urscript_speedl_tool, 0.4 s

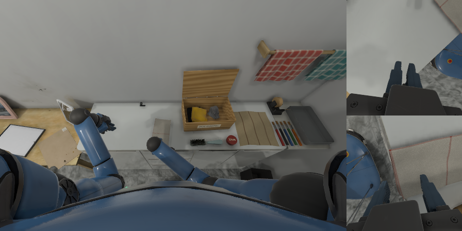R -91 842 279, 1 97 24, 6 -24 97, 60. L -357 693 353, 18 95 26, 55 12 -82, 13. Base. Head 0 58. Camera 882, 0 85 53, 100 0 0

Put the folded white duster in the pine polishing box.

speedl(in_tool([0.001, -0.004, 0.005, 0.00, -0.01, 0.00]), a=5) # right
rq_move(109) # right
speedl(in_tool([0.000, 0.000, 0.000, 0.00, 0.00, 0.00]), a=5) # left
rq_move(220) # left
set_base([0.000, 0.000, 0.000])
set_head([0.00, 0.00])
